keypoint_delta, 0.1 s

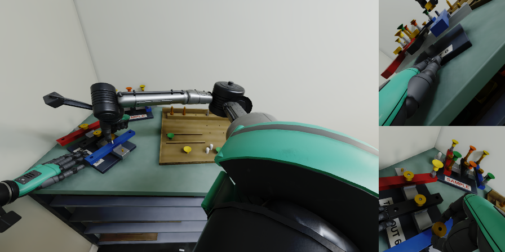R -251 329 350, -20 98 -5, -23 0 97, 11, tips 16 29 124, 16 65 125, 6 45 63, -10 43 56, -22 42 51. L -383 473 247, 6 95 32, -26 32 -91, 30, tips 55 -104 74, 27 -145 95, 4 -153 102, -18 -145 97, -39 -121 88. Base. Head -55 31. Camera 1303, 6 58 81, 99 -11 0

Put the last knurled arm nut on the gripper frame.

R500506500497501511502501490t500511496i501489497m500500500r500500500l501499501 L500502501500499501498503493t500500500i500500500m500505505r500501501l500498497 B500500500
